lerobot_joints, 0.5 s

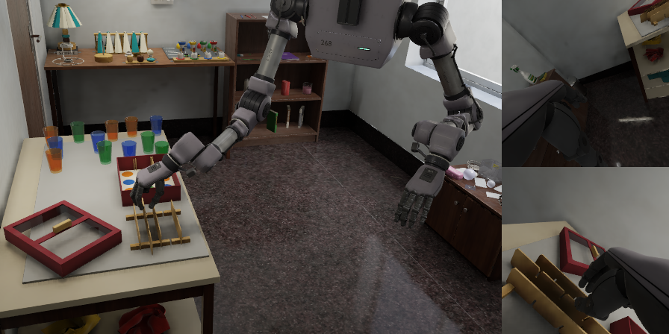R joints 16 7 61 -33 -42 54, 579 -412 93, 13 -14 -98, 79 -58 19, 15, tips 15 32 124, 22 62 125, 5 62 125, -11 40 66, -27 38 60. L joints -26 28 130 24 -63 2, 350 320 193, 0 0 -100, -96 28 0, 96, tips 15 12 123, 26 -105 124, 5 -106 125, -16 -106 122, -40 -102 103. Torso joints 603. Base. Camera 1550 393 862, -81 -38 -45, -45 89 6
{"right_j1.pos": 16.0, "right_j2.pos": 7.0, "right_j3.pos": 60.8, "right_j4.pos": -32.5, "right_j5.pos": -42.3, "right_j6.pos": 53.7, "right_grip.pos": 16, "right_thumb_x.pos": 15.1, "right_thumb_y.pos": 31.6, "right_thumb_z.pos": 124.0, "right_index_x.pos": 21.8, "right_index_y.pos": 62.0, "right_index_z.pos": 124.8, "right_middle_x.pos": 5.0, "right_middle_y.pos": 61.9, "right_middle_z.pos": 124.8, "right_ring_x.pos": -11.3, "right_ring_y.pos": 39.9, "right_ring_z.pos": 66.2, "right_little_x.pos": -27.1, "right_little_y.pos": 38.0, "right_little_z.pos": 59.7, "left_j1.pos": -25.8, "left_j2.pos": 28.4, "left_j3.pos": 129.8, "left_j4.pos": 24.4, "left_j5.pos": -62.8, "left_j6.pos": 2.1, "left_grip.pos": 100, "left_thumb_x.pos": 15.0, "left_thumb_y.pos": 12.0, "left_thumb_z.pos": 123.1, "left_index_x.pos": 25.9, "left_index_y.pos": -105.4, "left_index_z.pos": 124.4, "left_middle_x.pos": 5.0, "left_middle_y.pos": -106.2, "left_middle_z.pos": 125.3, "left_ring_x.pos": -16.1, "left_ring_y.pos": -106.3, "left_ring_z.pos": 121.7, "left_little_x.pos": -39.7, "left_little_y.pos": -102.0, "left_little_z.pos": 103.2, "t1.pos": 603.1, "forward.pos": 0.0, "left.pos": 0.0, "turn_left.pos": 0.0}

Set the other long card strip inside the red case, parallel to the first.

{"right_j1.pos": 16.5, "right_j2.pos": 7.0, "right_j3.pos": 57.9, "right_j4.pos": -34.1, "right_j5.pos": -40.1, "right_j6.pos": 55.8, "right_grip.pos": 16, "right_thumb_x.pos": 15.2, "right_thumb_y.pos": 31.7, "right_thumb_z.pos": 124.0, "right_index_x.pos": 21.9, "right_index_y.pos": 62.0, "right_index_z.pos": 124.8, "right_middle_x.pos": 5.0, "right_middle_y.pos": 60.9, "right_middle_z.pos": 124.8, "right_ring_x.pos": -11.5, "right_ring_y.pos": 39.7, "right_ring_z.pos": 65.6, "right_little_x.pos": -27.2, "right_little_y.pos": 38.1, "right_little_z.pos": 59.3, "left_j1.pos": -25.8, "left_j2.pos": 28.5, "left_j3.pos": 129.8, "left_j4.pos": 24.5, "left_j5.pos": -62.8, "left_j6.pos": 2.2, "left_grip.pos": 100, "left_thumb_x.pos": 15.0, "left_thumb_y.pos": 12.0, "left_thumb_z.pos": 123.1, "left_index_x.pos": 25.9, "left_index_y.pos": -105.4, "left_index_z.pos": 124.4, "left_middle_x.pos": 5.0, "left_middle_y.pos": -106.2, "left_middle_z.pos": 125.3, "left_ring_x.pos": -16.1, "left_ring_y.pos": -106.3, "left_ring_z.pos": 121.7, "left_little_x.pos": -39.7, "left_little_y.pos": -102.0, "left_little_z.pos": 103.2, "t1.pos": 603.1, "forward.pos": 0.0, "left.pos": 0.0, "turn_left.pos": 0.0}
